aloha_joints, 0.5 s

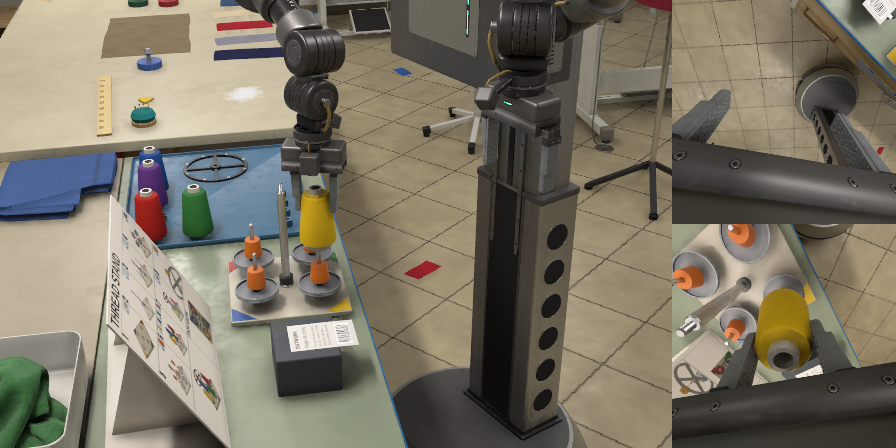R joints 95 -12 -111 82 -69 8 138, 469 67 217, 0 0 -100, -73 69 0, 55. L joints -13 125 11 125 -66 24 138, 367 479 411, 0 0 -100, 0 -100 0, 110. Torso joints 892. Base. Camera 1231 1393 984, -46 -76 -47, -85 53 -3
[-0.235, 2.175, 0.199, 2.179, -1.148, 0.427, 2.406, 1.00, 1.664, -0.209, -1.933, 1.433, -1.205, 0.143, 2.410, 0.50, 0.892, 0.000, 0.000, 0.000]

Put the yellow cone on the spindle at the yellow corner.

[-0.233, 2.175, 0.199, 2.181, -1.149, 0.426, 2.407, 1.00, 1.554, -0.229, -1.998, 1.353, -1.153, 0.072, 2.360, 0.41, 0.892, 0.000, 0.000, 0.000]
